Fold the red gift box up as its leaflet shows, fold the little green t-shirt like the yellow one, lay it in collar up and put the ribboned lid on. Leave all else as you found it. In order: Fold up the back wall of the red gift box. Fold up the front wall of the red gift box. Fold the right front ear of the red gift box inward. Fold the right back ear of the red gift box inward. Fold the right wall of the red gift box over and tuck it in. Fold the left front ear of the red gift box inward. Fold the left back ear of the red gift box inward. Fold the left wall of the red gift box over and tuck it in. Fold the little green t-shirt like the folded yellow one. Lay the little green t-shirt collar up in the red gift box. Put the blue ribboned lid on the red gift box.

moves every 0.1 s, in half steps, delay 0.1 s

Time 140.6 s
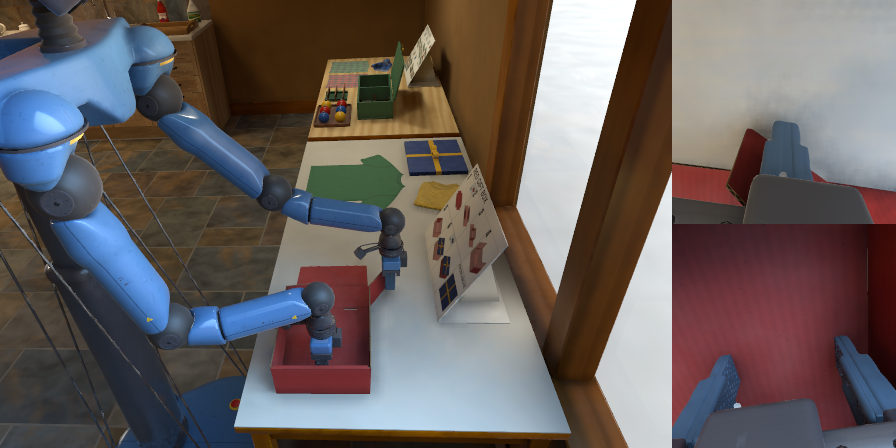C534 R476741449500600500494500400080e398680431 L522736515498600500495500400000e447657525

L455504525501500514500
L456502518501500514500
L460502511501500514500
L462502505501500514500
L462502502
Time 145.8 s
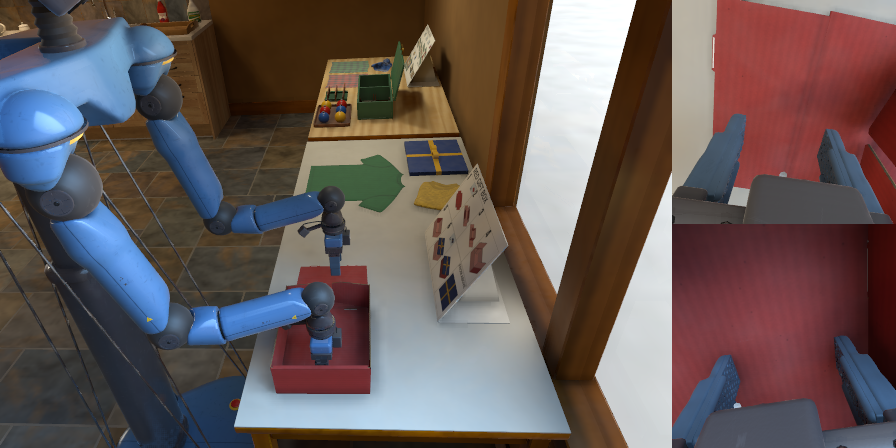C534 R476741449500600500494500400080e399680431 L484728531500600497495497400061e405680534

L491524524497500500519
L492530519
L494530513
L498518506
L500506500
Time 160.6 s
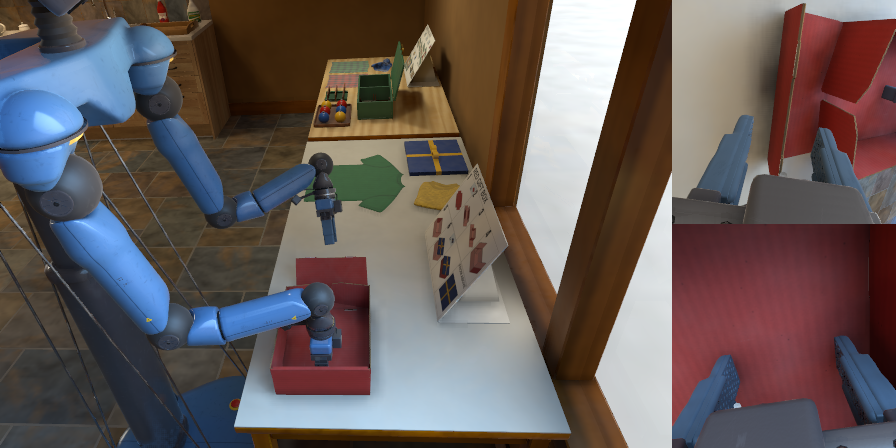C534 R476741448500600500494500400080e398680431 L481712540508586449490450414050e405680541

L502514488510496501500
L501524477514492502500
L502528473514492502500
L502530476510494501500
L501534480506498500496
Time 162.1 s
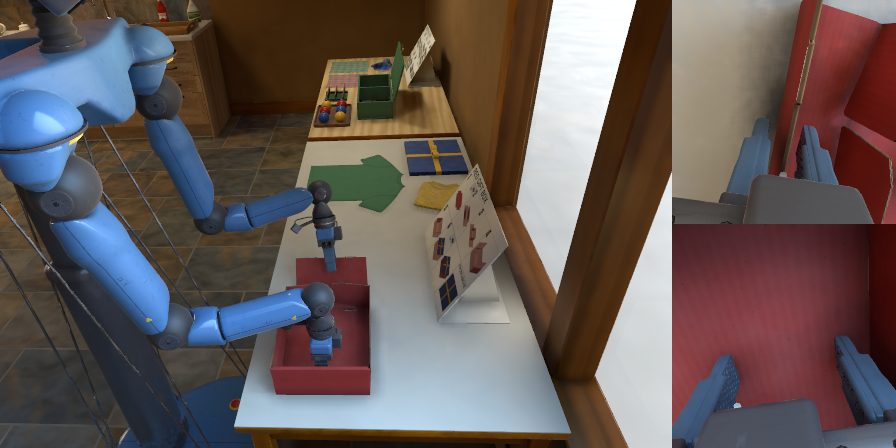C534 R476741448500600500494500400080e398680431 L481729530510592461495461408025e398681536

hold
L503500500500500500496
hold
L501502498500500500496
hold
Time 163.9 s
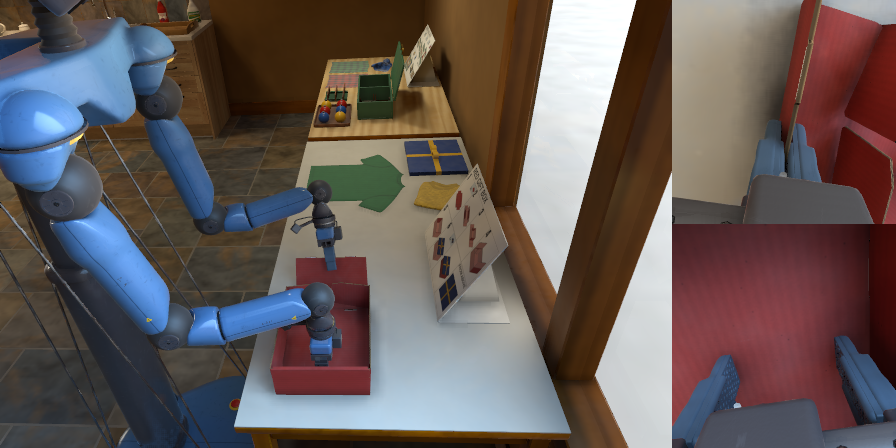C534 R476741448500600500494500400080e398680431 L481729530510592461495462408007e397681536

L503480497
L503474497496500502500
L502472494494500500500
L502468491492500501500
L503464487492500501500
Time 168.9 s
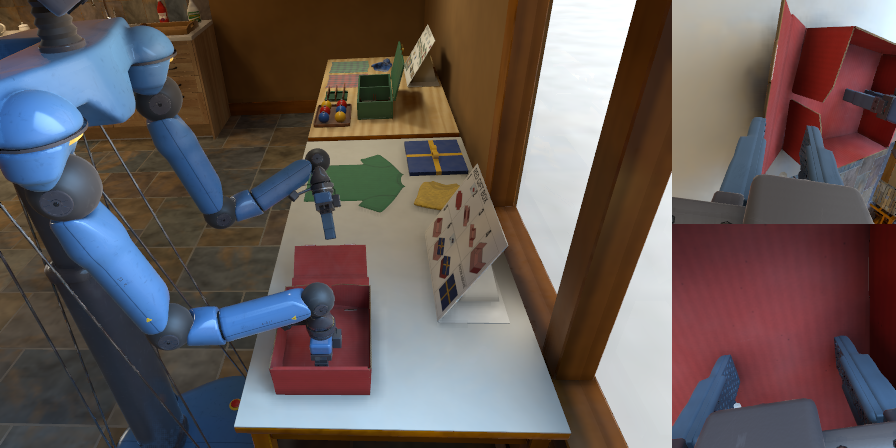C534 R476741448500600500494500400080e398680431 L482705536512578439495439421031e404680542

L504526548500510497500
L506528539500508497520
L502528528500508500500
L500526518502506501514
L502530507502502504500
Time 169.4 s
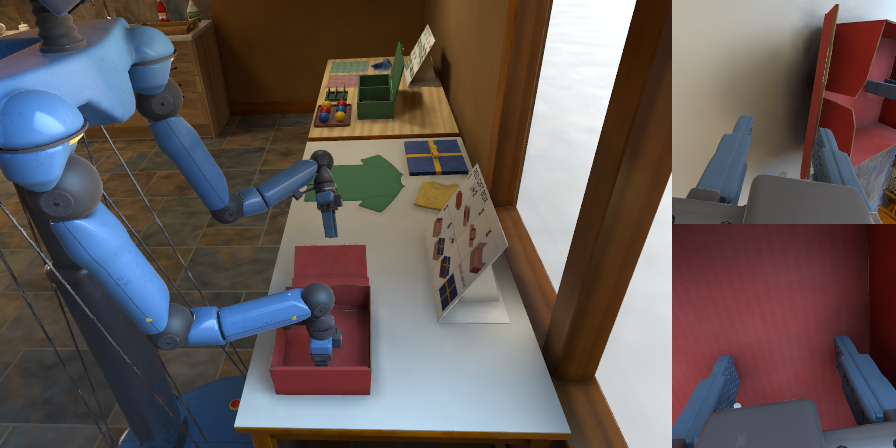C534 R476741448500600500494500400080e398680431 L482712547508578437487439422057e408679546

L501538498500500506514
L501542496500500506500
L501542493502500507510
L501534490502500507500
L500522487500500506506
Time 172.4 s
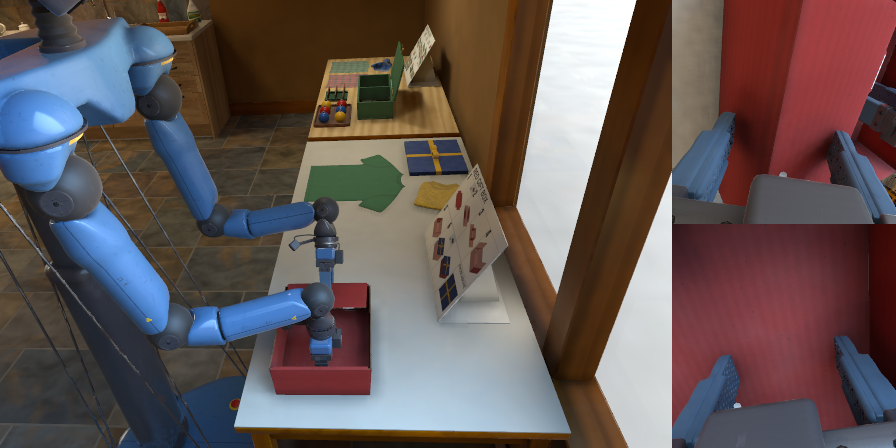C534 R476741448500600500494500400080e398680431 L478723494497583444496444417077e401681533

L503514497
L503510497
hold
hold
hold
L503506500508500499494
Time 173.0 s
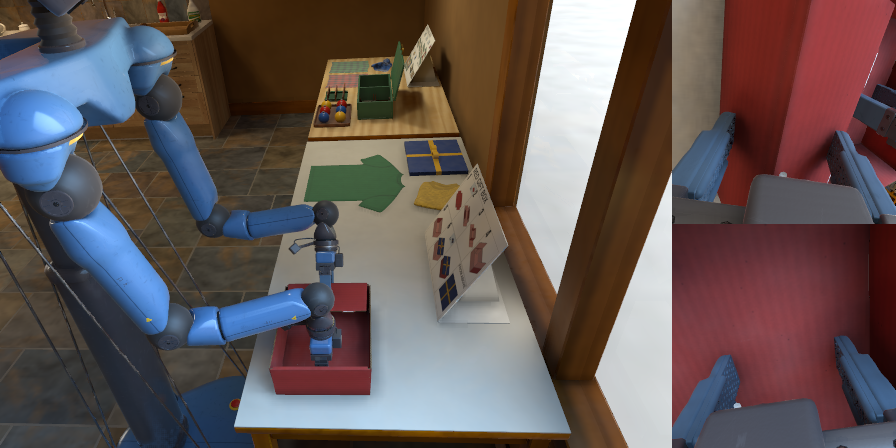C534 R476741448500600500494500400080e398680431 L478725493497583445495445417077e400681532

L504508501516500500490
L503510500517500499500
L503512500517500499485
L502512501517500501500
L501510498517500501494
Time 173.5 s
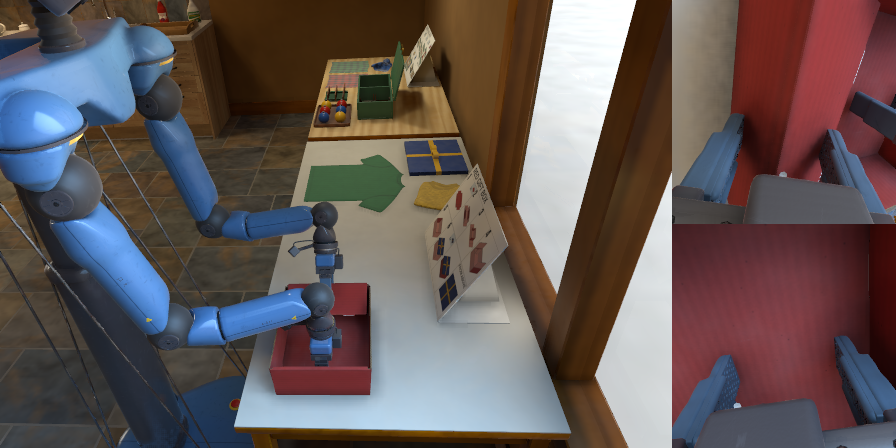C534 R476741448500600500494500400080e398680431 L478727494498590456495456411063e401681531

L503512500518500500496
L503512497517500499495
L503512500517500499497
L502512501518500500490
L503510503518500500491
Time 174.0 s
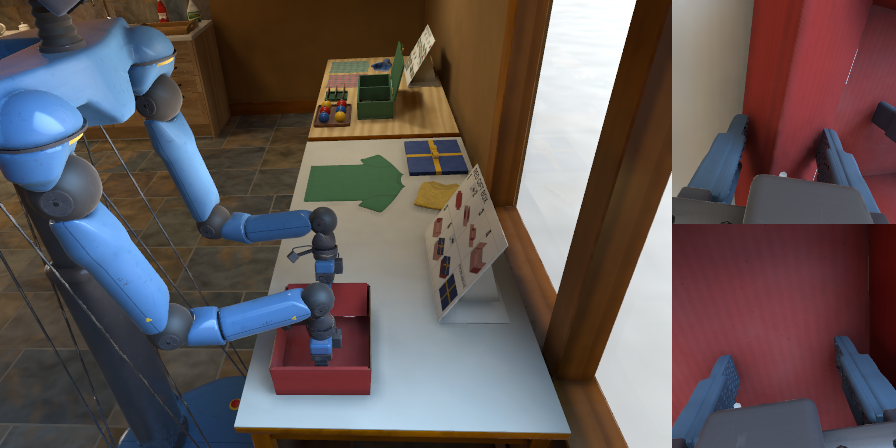C534 R476741448500600500494500400080e398680431 L478729495499596471495471404059e402681530

L503510503517500501492
L503510503518500500500
L502510501517500499494
L503508503518500500494
L503506503518500500496
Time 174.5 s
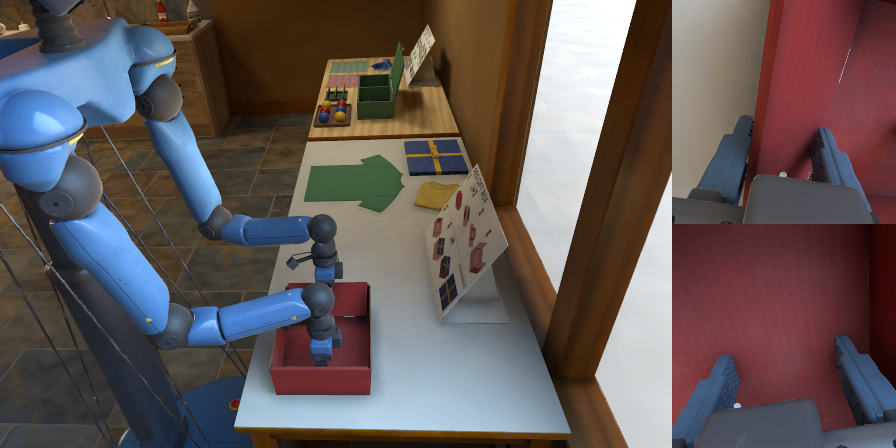C534 R476741448500600500494500400080e398680431 L478731496500599488495488401045e403680528

L503506503518500500500
L503506505518500500500
L503506505518500500500
L503506505520500498500
L502506507518500500500
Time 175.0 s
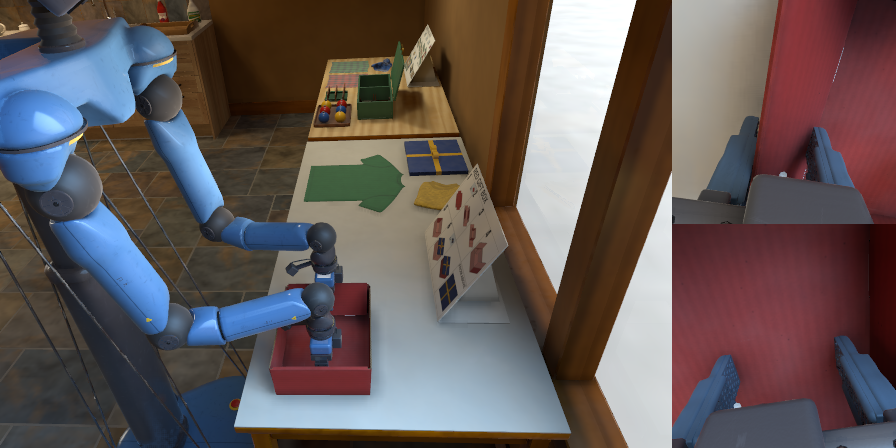C534 R476741448500600500494500400080e398680431 L478732497500600506495506400042e405680525

L504506508516500500495
L504504508513500500500
L502504507511500499493
L502504507510500501500
L503504505507500501491
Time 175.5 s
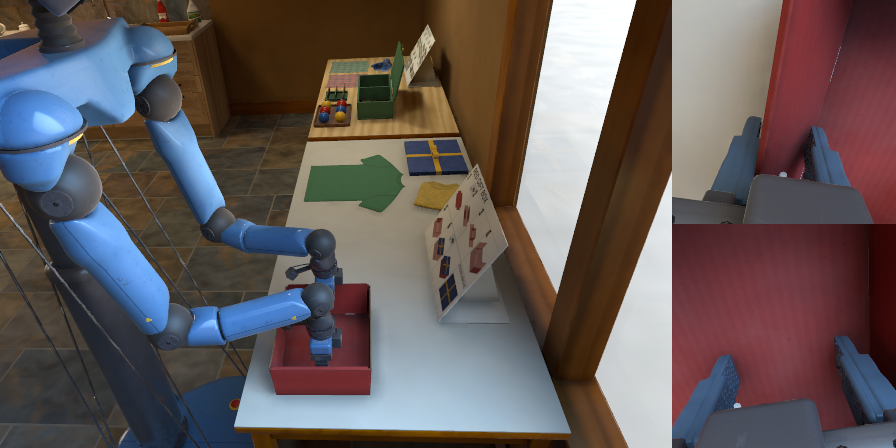C534 R476741448500600500494500400080e398680431 L478732499502598517495517402037e406679524

L503504505
L502504504504500501492
L503504505
L503504505
L503504505
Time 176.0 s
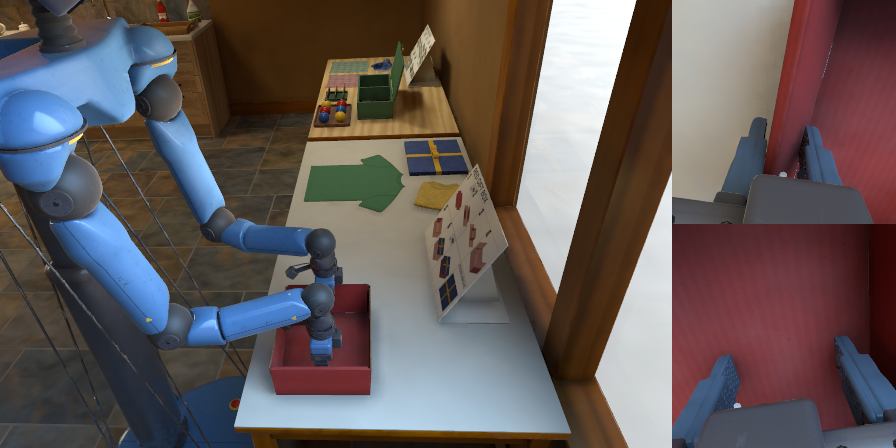C534 R476741448500600500494500400080e398680431 L478732500501598518495518402029e406679524

L503504505507500501490
L502504507504500501490
L503504505504500501495
hold
L503504505
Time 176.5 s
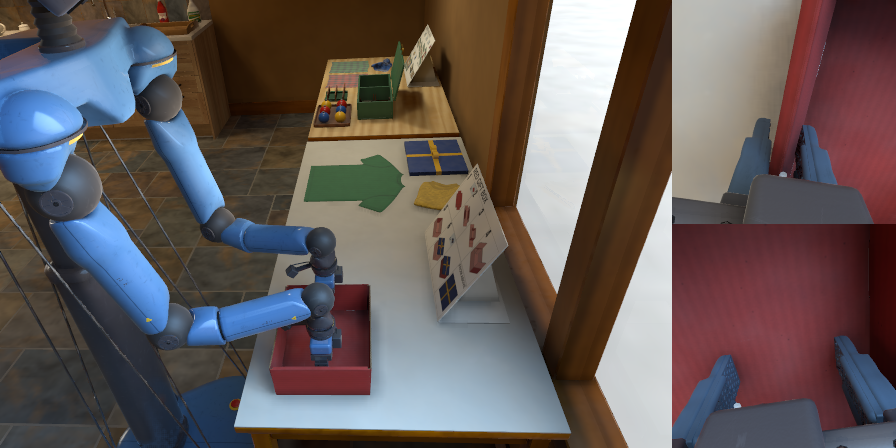C534 R476741448500600500494500400080e398680431 L478732501501598517495517402023e406679524

L503504505507500501495
hold
hold
hold
hold
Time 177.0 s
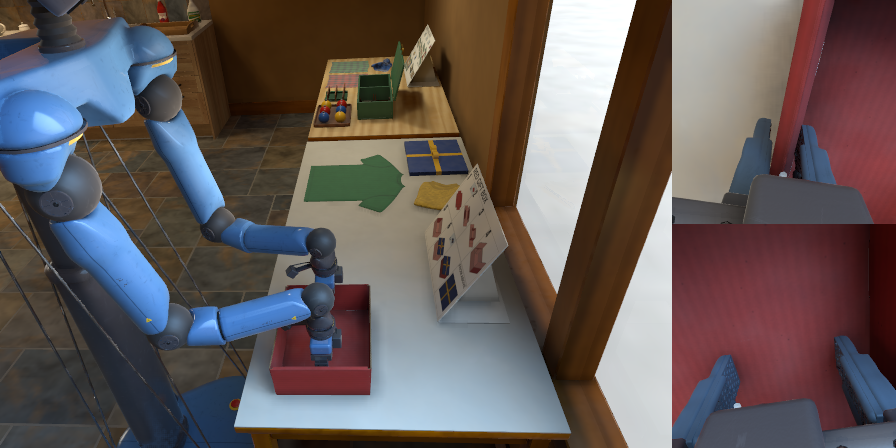C534 R476741448500600500494500400080e398680431 L478732501501598519494519402022e406679524

hold
hold
hold
L503504503503500500492
L503504503502500501490
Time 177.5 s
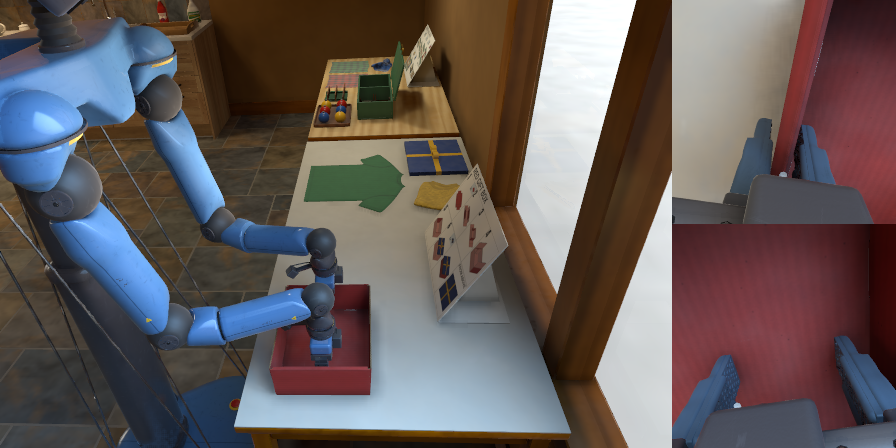C534 R476741448500600500494500400080e398680431 L478732502501598519494519402022e406679524

hold
L502504501503500500500
hold
hold
hold
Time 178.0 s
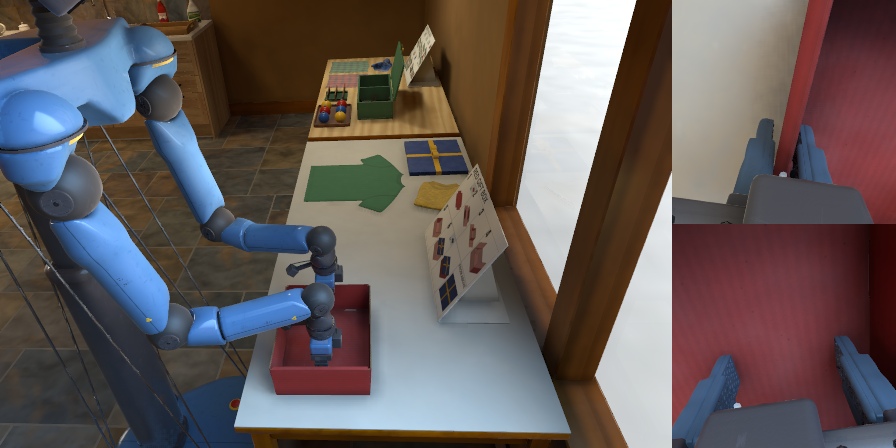C534 R476741448500600500494500400080e398680431 L478732501501599516494516401019e405680525

L503504503507500501490
hold
L503506503
L503508503
L502510504
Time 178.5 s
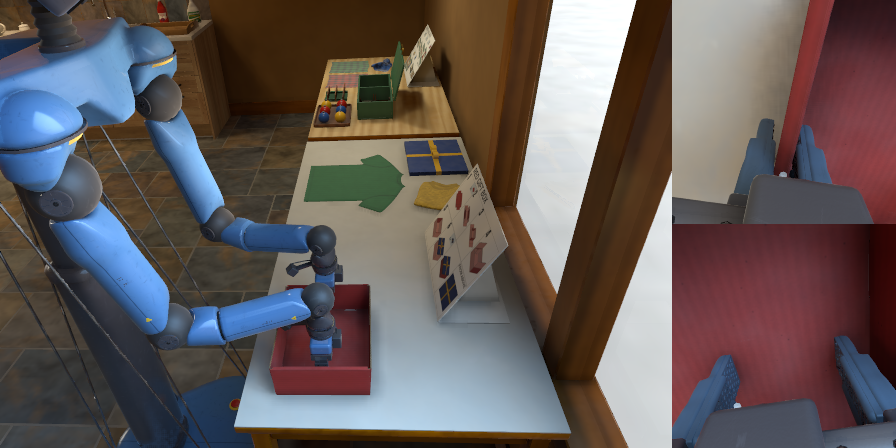C534 R476741448500600500494500400080e398680431 L478732501501599514494514401018e405680525

L502514504
L502516504
L502518504
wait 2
L502518501510500501508
L503518497506500500500
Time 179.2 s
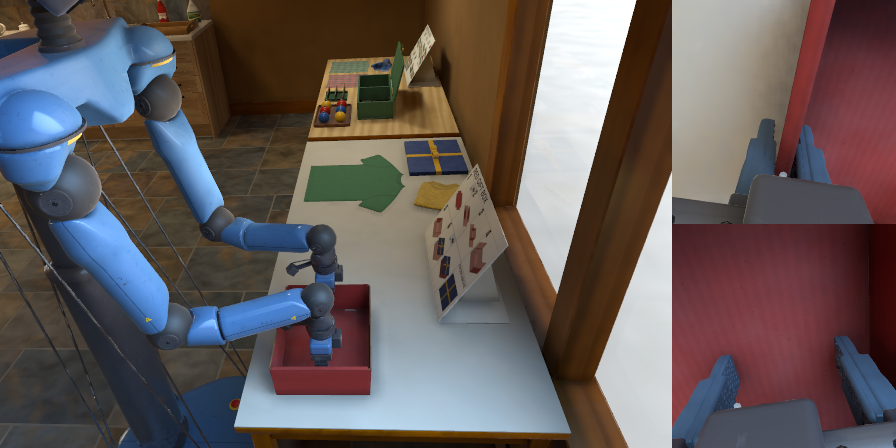C534 R476741448500600500494500400080e399680431 L478732501501599513494513401017e405680525

L501518496503500500500
L502518494503500500508
L502518494503500500500
L502514494499500502508
L502514494499500502500
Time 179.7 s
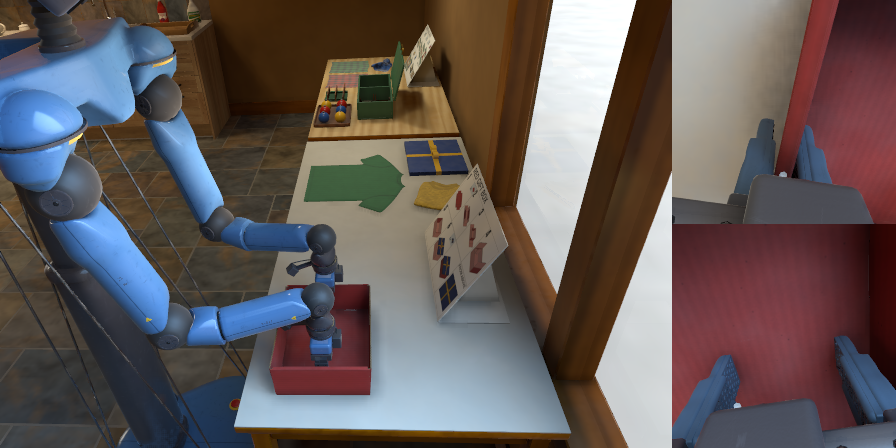C534 R476741448500600500494500400080e398680431 L478733501501599510495510401018e405680526

L502516494499500502508
L501516493499500502500
L501514496499500502500
L501514496497500500500
L501514496
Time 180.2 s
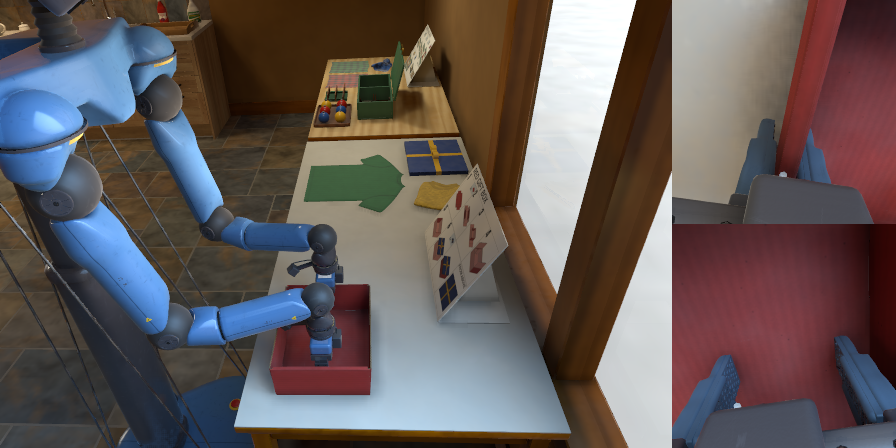C534 R476741448500600500494500400080e398680431 L478735501500600506494506400017e404680526

L501514496499500502500
L501516496499500502500
L500516497
L501516498500500500500
L501516498499500502500
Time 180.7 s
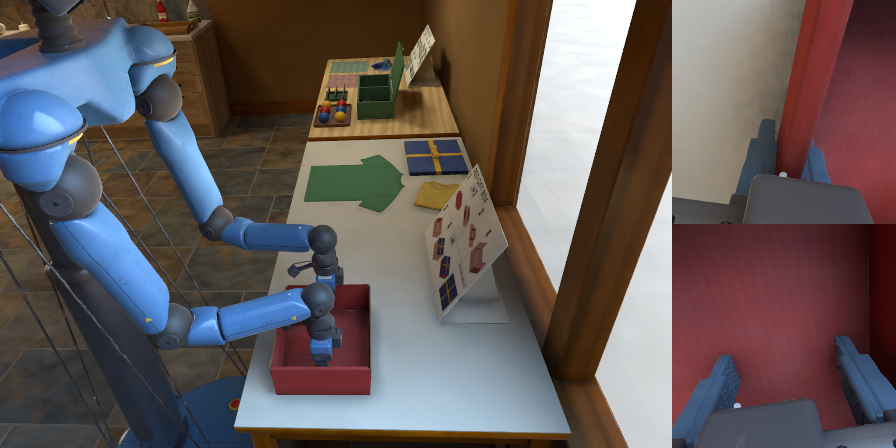C534 R476741448500600500494500400080e398680431 L478737500500600503494503400017e404680526

L501516498
L501516498500500500500
L501516498500500500500
L501516498
L503516500
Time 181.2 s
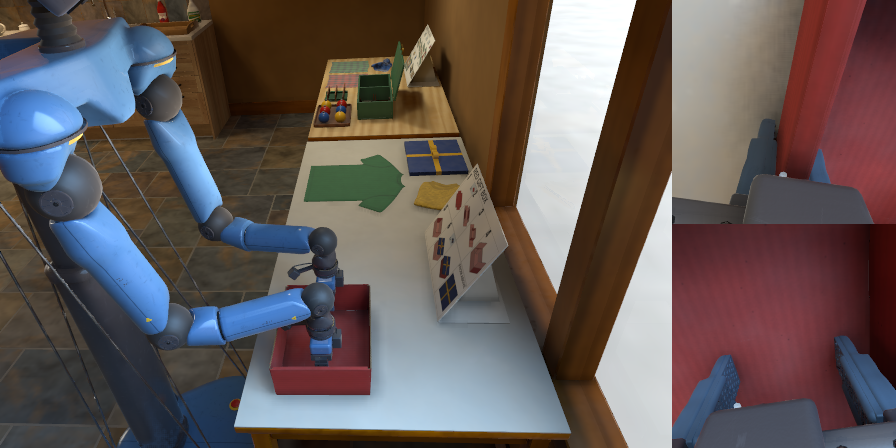C534 R476741448500600500494500400080e398680431 L478739500500600502494502400016e404680527

L502516501
hold
L502516501500500500508
hold
hold
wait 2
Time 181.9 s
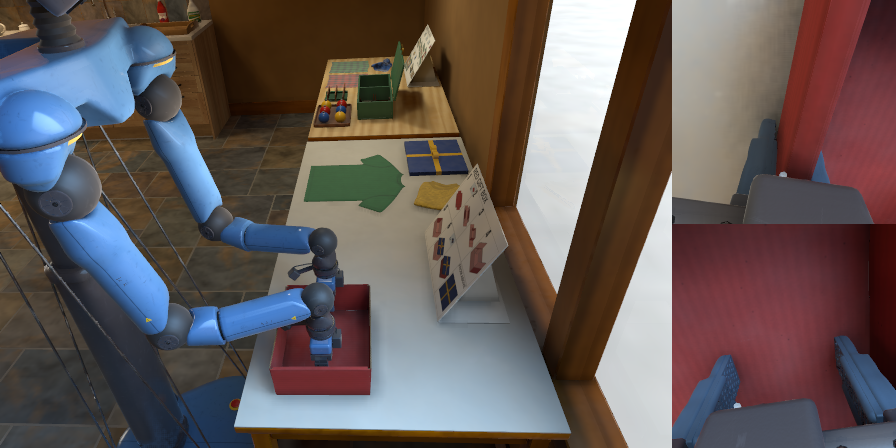C534 R476741448500600500494500400080e399680431 L478739500500600501495501400016e404680527

hold
L502510504507500501507
L502504507513500500500
L502500507516500500507
L502496507517500499500
L502494507514500499507
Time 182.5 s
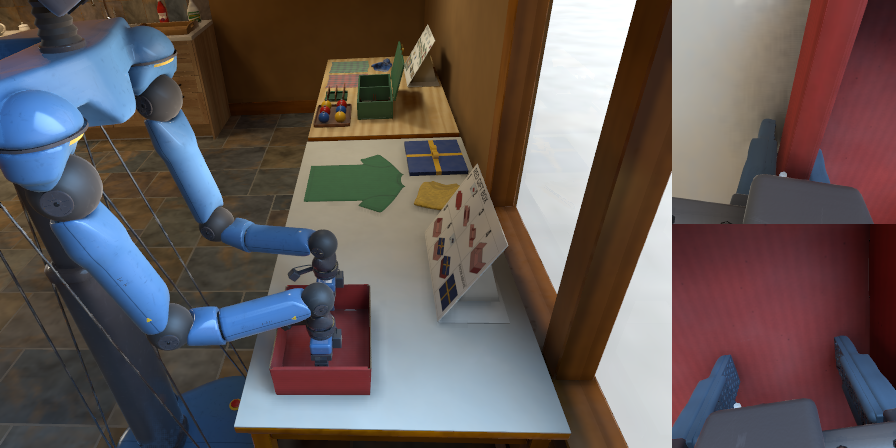C534 R476741448500600500494500400080e398680431 L478739501500600507495507400016e404680526

L502494507514500499500
hold
hold
hold
L503500505508500499507
hold
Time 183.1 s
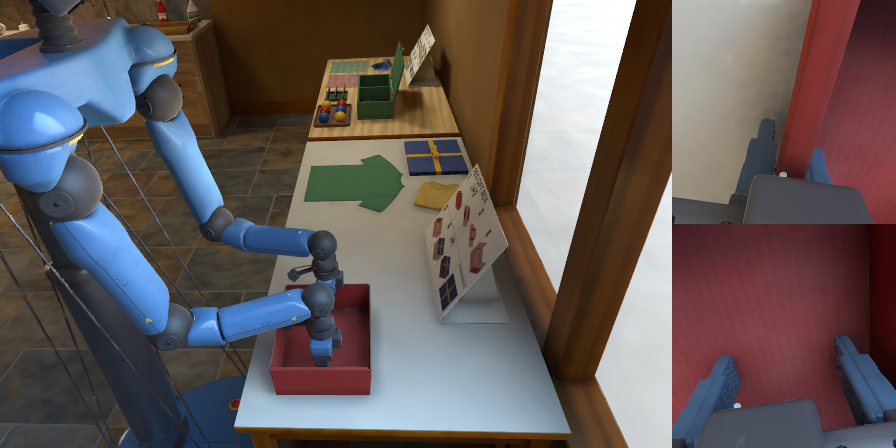C534 R476741448500600501494501400080e398680430 L478738501501599510494510401017e404680526

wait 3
L503500505
L503502505
L503504505
L503504505
L503506505
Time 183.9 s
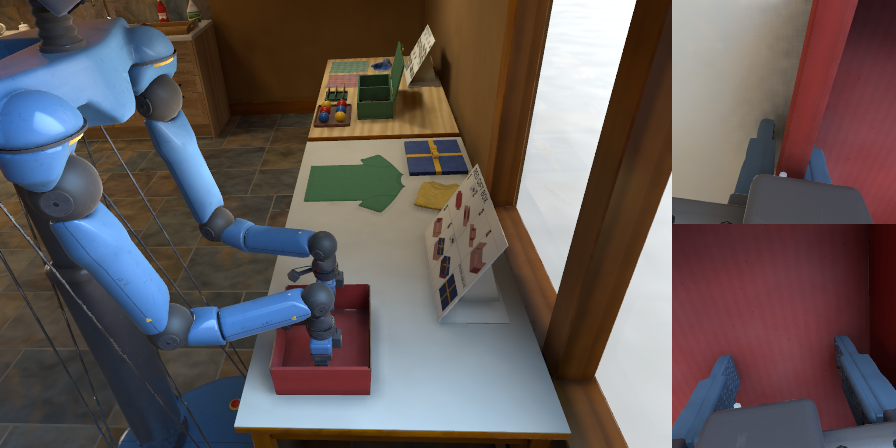C534 R476741448500600500494500400080e398680431 L478739501501599510494510401018e404680526

L503510505
L503512505
L503516505
hold
hold
L503518505508500499508
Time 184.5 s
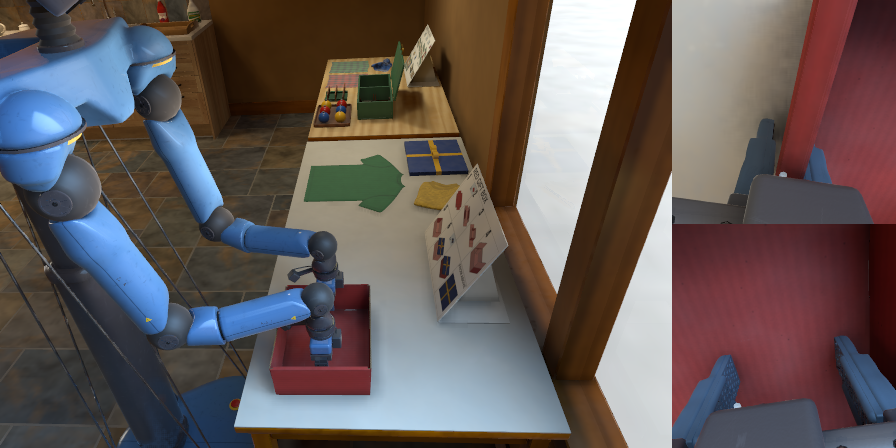C534 R476741448501600500494500400080e399680431 L478739501501599510494510401018e405680526

hold
L503520505
L503522505
hold
L502522504
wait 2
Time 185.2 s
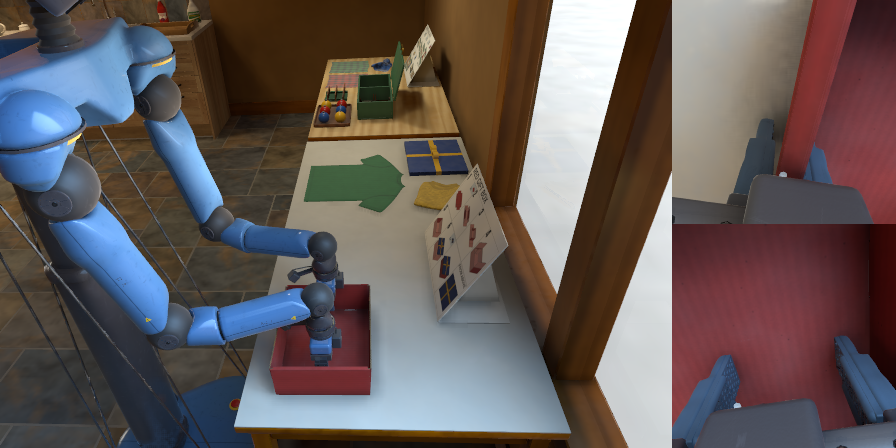C534 R476741448501600500494500400080e399680431 L478739501501599511494511401018e405680526

hold
hold
hold
L502510501502498501510
L501502498496500502515
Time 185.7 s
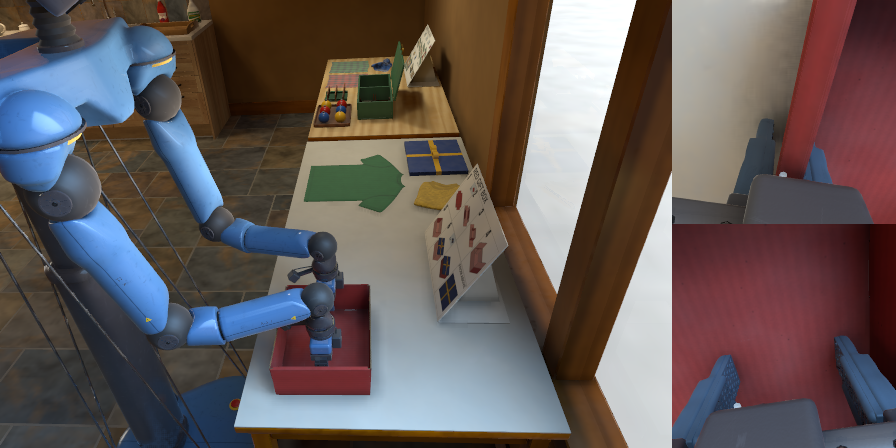C534 R476741448501600500494500400080e399680431 L478739501501599511494511401018e405680526

L501496496493500499500
L502492494492500501519
L502492494492500501500
L502494494492500501500
L503500497494500500500
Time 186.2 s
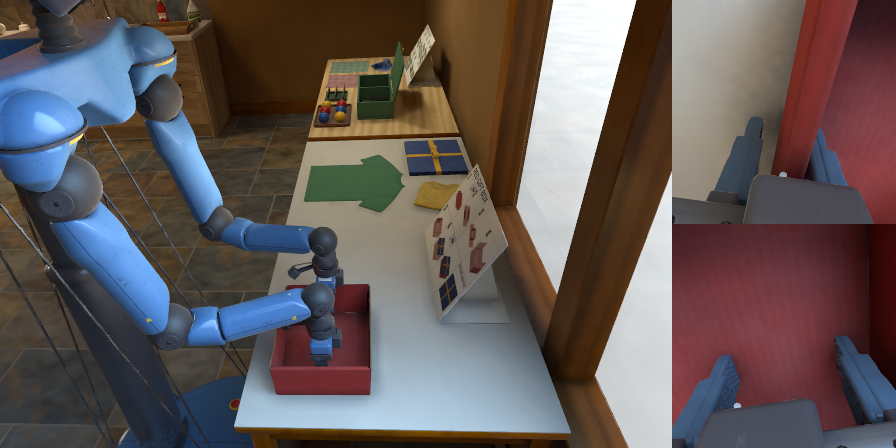C534 R476741448500600500494500400080e398680431 L478738500500600503494503400036e404680527

hold
L503502500
hold
L503498500
R498508499 L503482500
R501496498 L503466500
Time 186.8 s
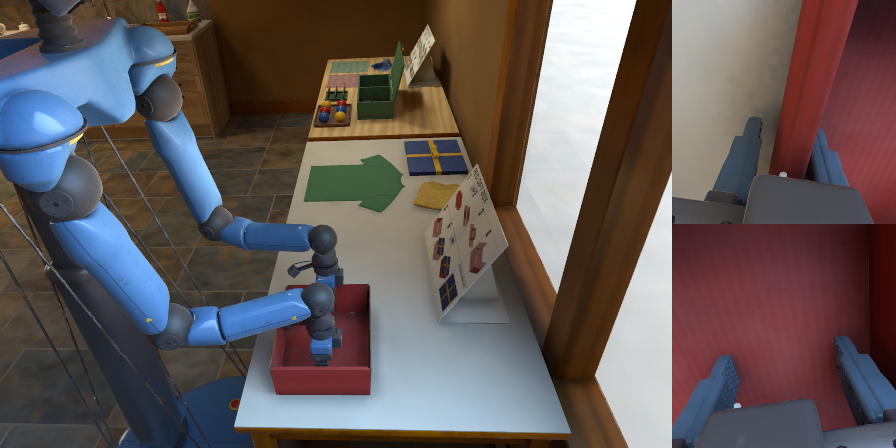C534 R476741448500600500494500400080e398680431 L478737500500600500494500400036e403680527

R501482498 L501458498
R500468500 L500456500
R497462500 L497454500
R499460502500500500496 L499454502500500500504
R500458500 L500456500
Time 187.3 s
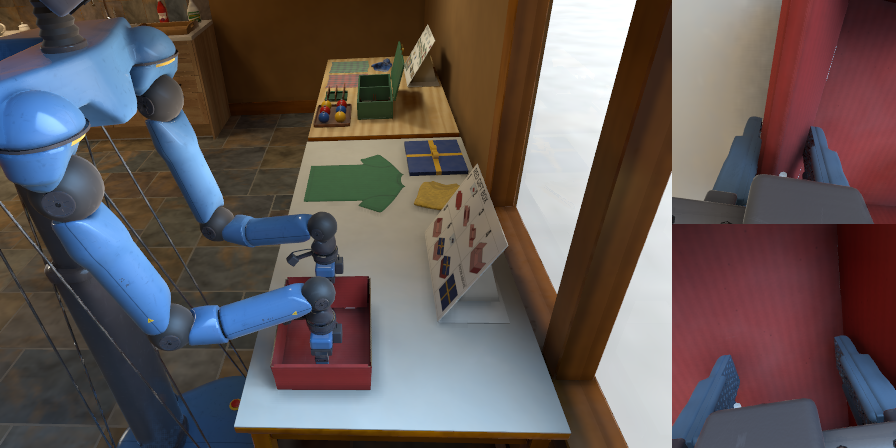C534 R476735448500600500494500400080e399680431 L479726500500600500494500400036e404680527

R500456500500500500493 L501458498500500500511
R500454500 L499466492
R500450500500500500497 L499478483502500501512
R500446500 L498486472
R500448500 L497492463
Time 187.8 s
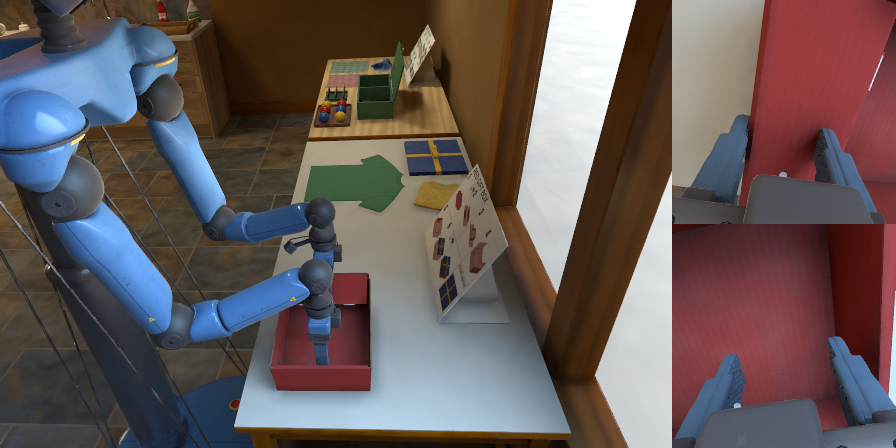C534 R476722448500600500494500400070e400680431 L479716498500600500494500400060e407679525

R500468500 L498498475
R500490500
L500500500
hold
hold
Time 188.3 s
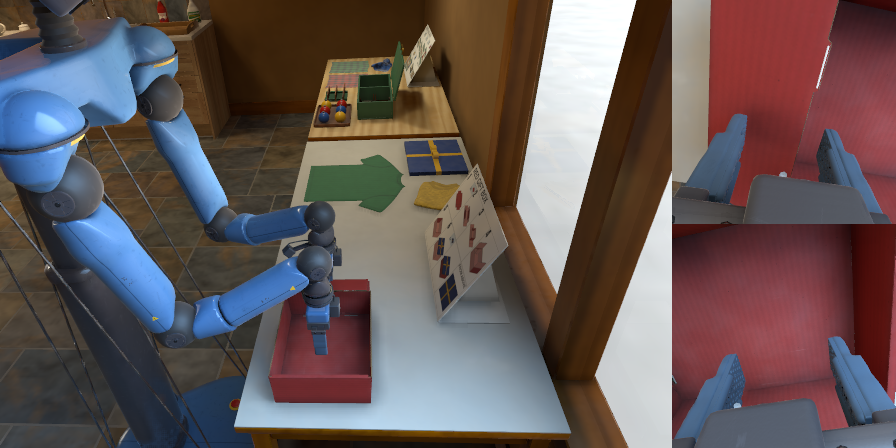C534 R476715448500600500494500400070e402679431 L478715493500600501494501400060e408679524

hold
L499500502
R497498500
L499498502
hold
R500500500
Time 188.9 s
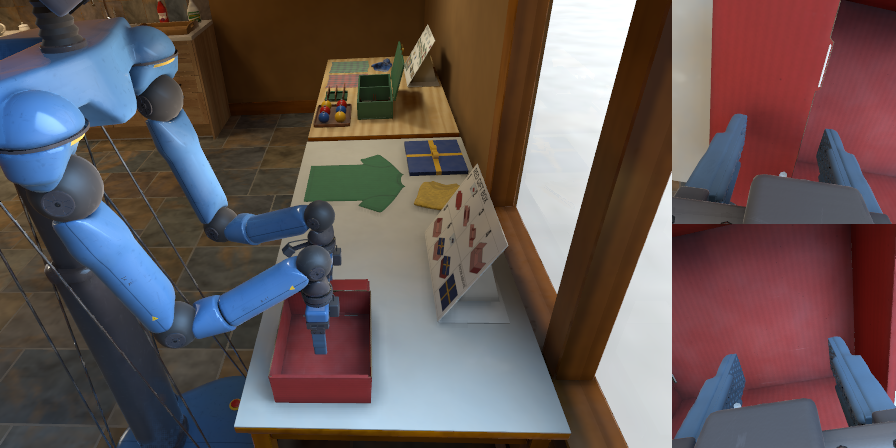C534 R476715448500600500494500400070e401679431 L478715493500600500494500400060e408679524

hold
R500510494500500500504 L502498504491500498509
R499528486 L504494511481500495500
R497542482500500500508 L503492515475500492515
R497544482 L502494520472502493500
R497542485498500499510 L502500523470502496521
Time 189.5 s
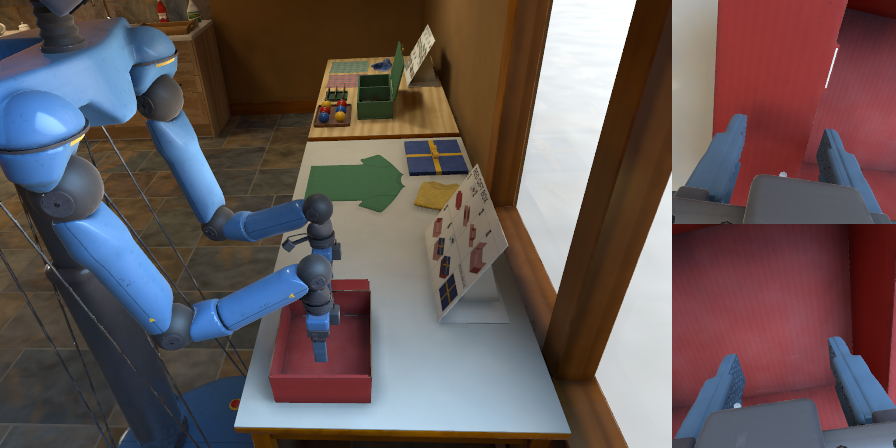C534 R476720446499600500494500400070e400680430 L479714495504599489494489401060e405680527

R498542490 L502504525469502500500
R500542494 L501512527467502501505
R500544497 L502518528467502501500
R500544500 L502520525470502501500
R500542500 L500518518473502501500
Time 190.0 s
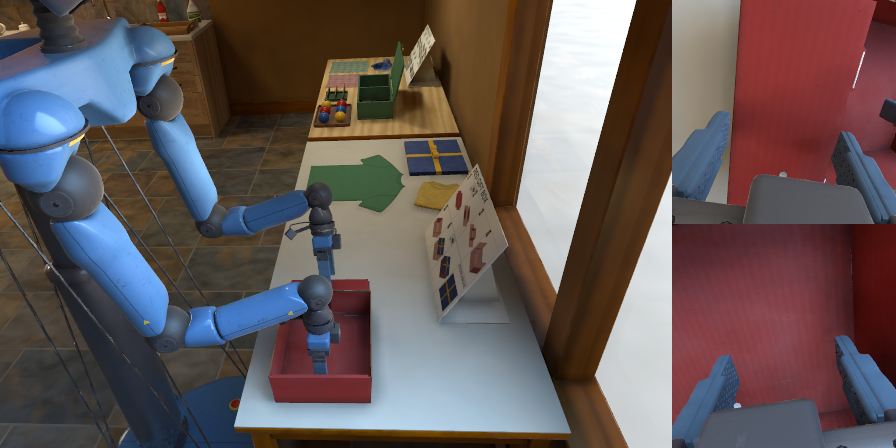C534 R475732443500600500494500400080e397680429 L479716502504591459492460409086e399681533

R500538500 L498520509476502504500
R498532499 L498520499481500505500
R500524500 L499518492483500504494
R500516500 L497516487488500505500
R500518500 L500514484496500505487
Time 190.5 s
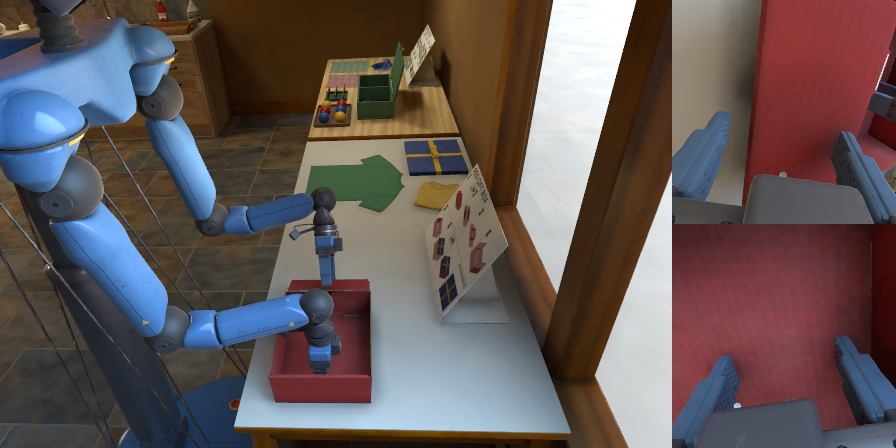C534 R475741443500600500494500400080e397680429 L479721504501580440493440420086e399681535

L503510481503500505500
L501508477509500505493
L501506474512500505500
L499506473516500503500
L500508472523500501500
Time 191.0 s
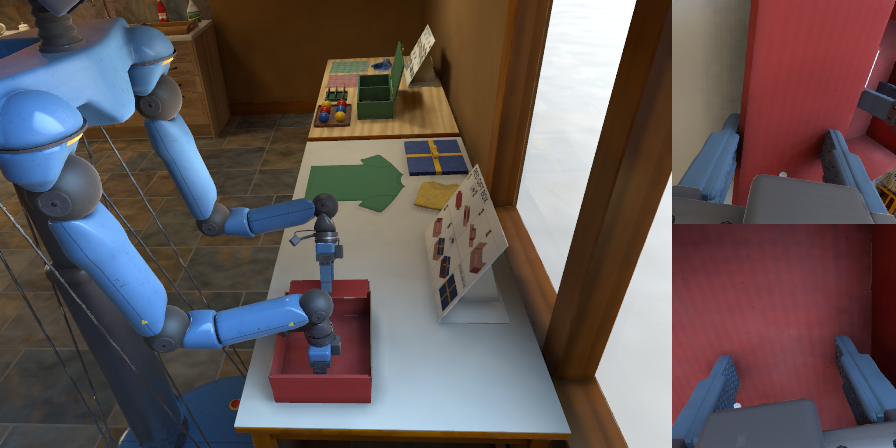C534 R475741443500600500494500400080e397680429 L478723499498582443495443418066e400681534

L500510472526500501500
L502512473527500499500
L501516474527500499496
L501520477527500499500
L501524480526500501493
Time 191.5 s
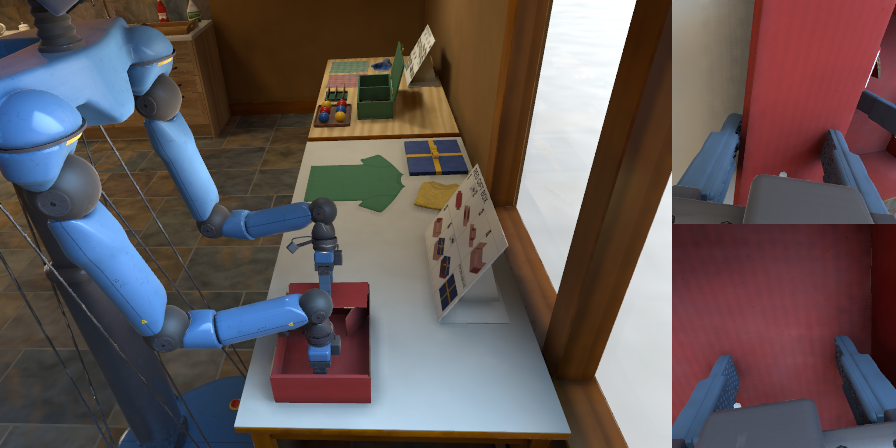C534 R475741443501600500494500400080e397680429 L478722493499592461495461408066e402681531

L501532483524500502500
L501540483528500500489
L502548486530500499500
R507506495 L508504494502500501500 B500500500
hold
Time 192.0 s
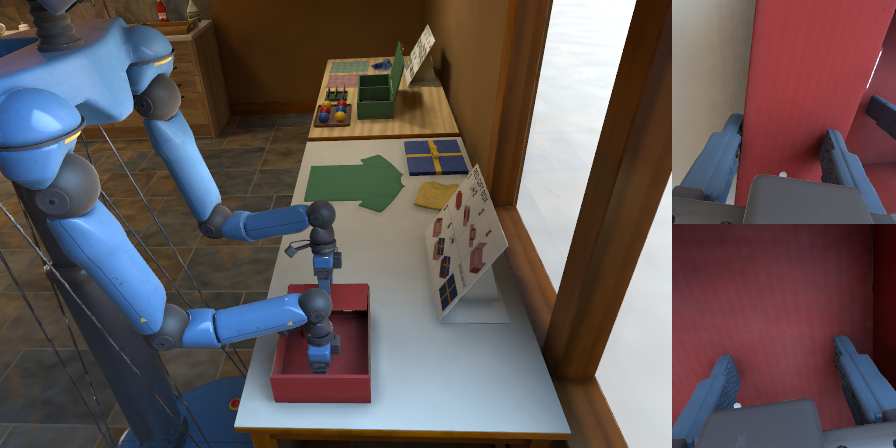C534 R475741444501600500494500400080e397680429 L478721492500596473494473404063e404680528

L509510495506500500509
hold
hold
hold
R497506500500500500500
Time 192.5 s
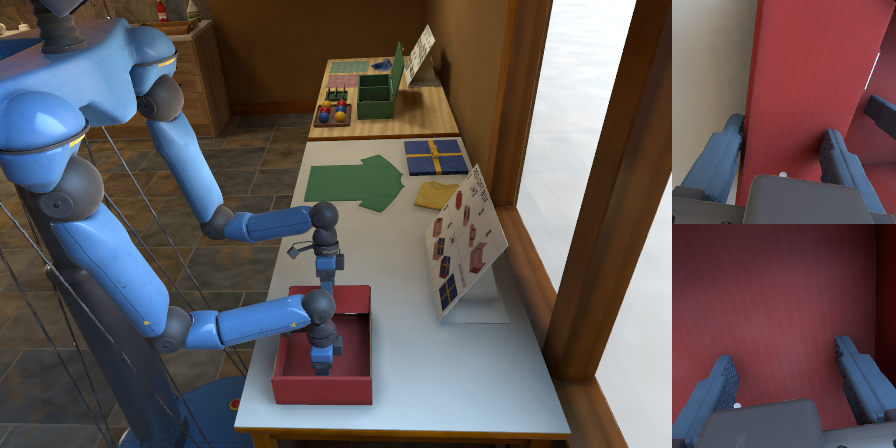C534 R477741443500600500494500400080e398680429 L479722491499596471494471404066e404680528

hold
L500502500
hold
R497508500 L499496502489500501500
R497512500 L496490502476500501500
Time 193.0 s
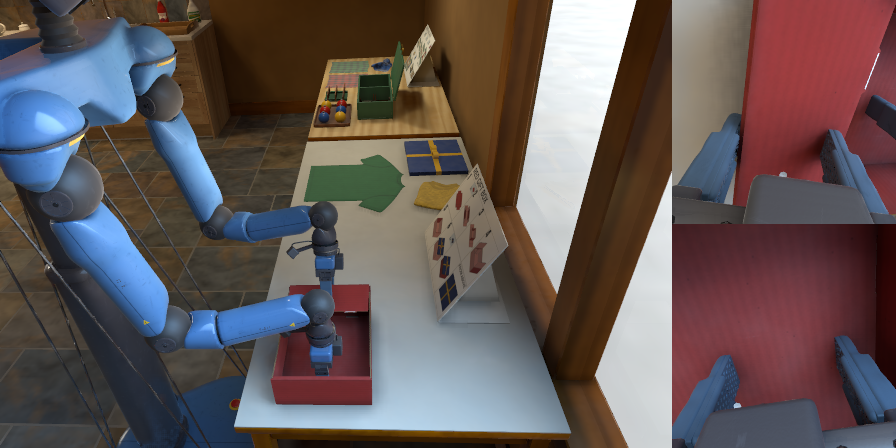C534 R476741443501600500494500400080e397680429 L479722491499596472494472404066e404680529

R496516502 L495490503475500502500
R496520502 L496494502480500502500
L500498497489500501500
R494522500 L502502494496500502500
L502506491
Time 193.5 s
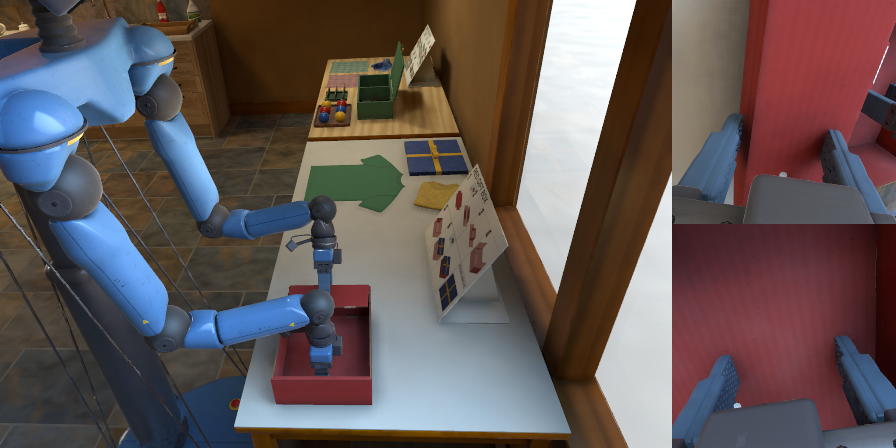C534 R476741443501600500494500400080e398680429 L477720491498589455495455411066e401681531

L502510488
L502512488
L503512490
L504512493
L502512494503500500500
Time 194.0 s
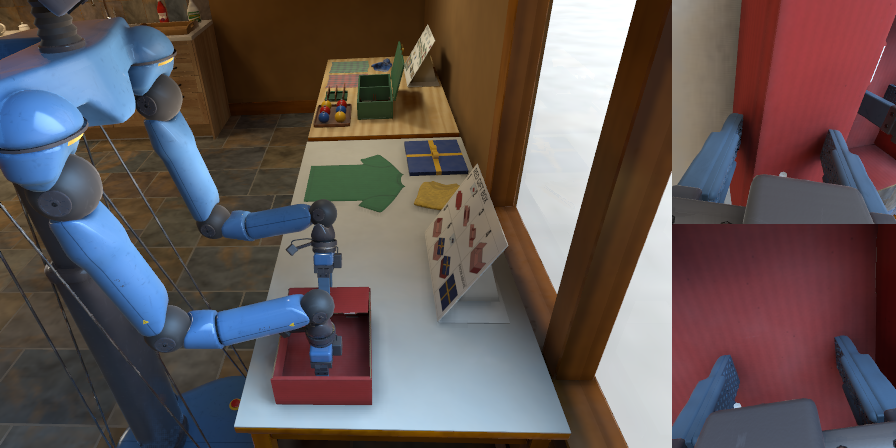C534 R476741443501600500494500400080e397680429 L477722489498589455495455411066e401681531

L503516497506500500500
L503518500508500499497
L503518500510500501500
L502520501511500499496
L502516501508500499500
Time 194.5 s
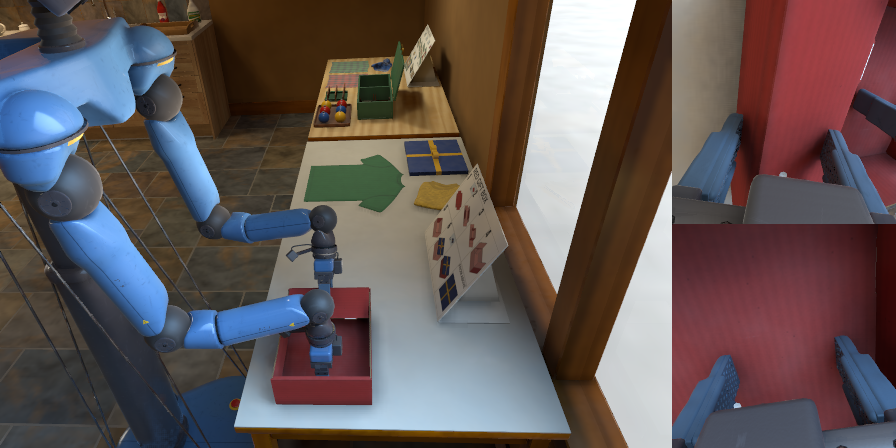C534 R476741443501600500494500400080e397680429 L477726489498592460495460408064e402681530

L503508500
hold
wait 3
L504504498
L507502495
L506502492502498501500
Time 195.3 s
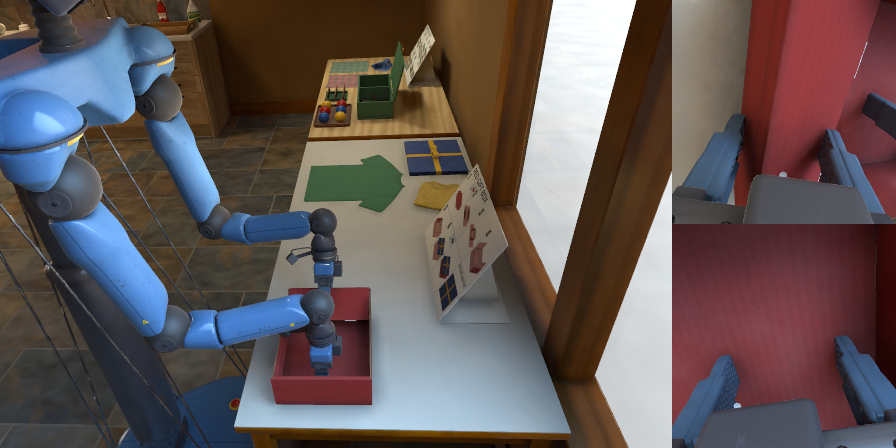C534 R476741443501600500494500400080e397680429 L477727489498593464494464407062e402681530

hold
L507502495
L507502495500500500497
L505502497501500498508
L504502498504500498505
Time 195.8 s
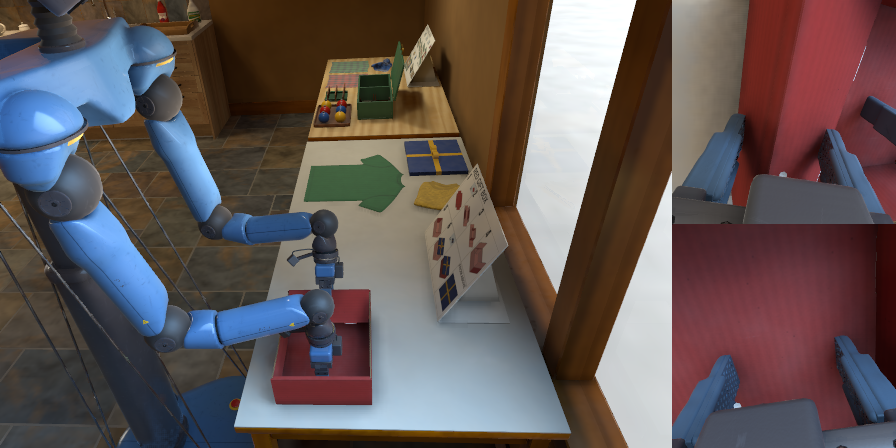C534 R476741443501600500494500400080e397680429 L478728488498594465495465407062e403680529

L503504500506500500500
L503506500508500499490
L503508500510500501500
L503508503512500502495
L503506497507500501500
